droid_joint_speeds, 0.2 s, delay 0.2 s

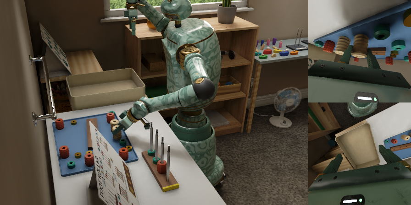R joints 143 31 -82 110 -93 129 -140, 352 -101 411, 1 0 -100, -1 100 0, 110. L joints 94 90 -109 118 82 -27 9, 481 377 57, 58 -33 -74, 50 87 0, 42. Torso joints 233. Base. Camera 522 1743 933, -14 -87 -47, -99 16 1

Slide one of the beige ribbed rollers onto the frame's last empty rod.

[0.04, -0.01, 0.00, -0.03, 0.01, 0.03, -0.03, 0.00, 0.45, 0.55, 0.19, 0.38, 0.22, -0.71, 0.53, 0.70, -0.012, 0.000, 0.000, 0.00]
